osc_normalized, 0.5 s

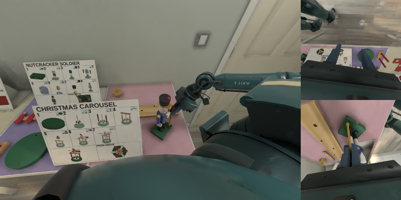R 318 -328 158, 22 43 -87, -90 44 -1, 7. L 285 338 378, 1 -1 -100, 64 76 0, 55. Base. Head -34 47. Camera 96 -44 606, 57 -38 -73, -56 -83 0

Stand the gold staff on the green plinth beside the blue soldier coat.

[-0.004, -0.003, -0.067, 0.000, 0.000, 0.000, 0.99, 0.000, 0.000, 0.000, 0.000, 0.000, 0.000, 0.01, 0.000, 0.000, 0.000, 0.000, 0.000]
